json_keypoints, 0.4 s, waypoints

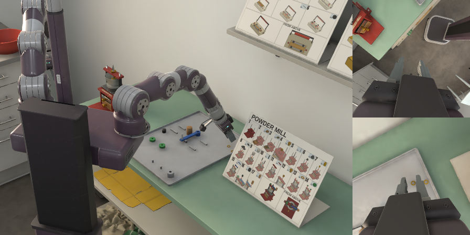R 599 -453 895, 31 -36 -88, -75 -66 0, 26. L 453 305 1143, 0 -21 -98, -100 -1 0, 40. Base. Camera -1471 -816 2276, 82 25 -52, 29 -96 0
{"right": {"points": [561.5, -410.0, 1000.5, 616.4, -437.7, 894.9, 581.8, -468.0, 894.8]}, "left": {"points": [453.3, 329.7, 1260.7, 423.5, 304.7, 1143.3, 483.3, 305.4, 1143.2]}, "base": [0.0, 0.0, 0.000]}

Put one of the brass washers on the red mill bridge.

{"right": {"points": [559.9, -409.3, 963.1, 614.8, -436.9, 857.5, 580.2, -467.2, 857.4]}, "left": {"points": [452.8, 330.3, 1260.7, 423.1, 305.1, 1143.3, 482.9, 305.8, 1143.3]}, "base": [0.0, -0.2, 0.000]}
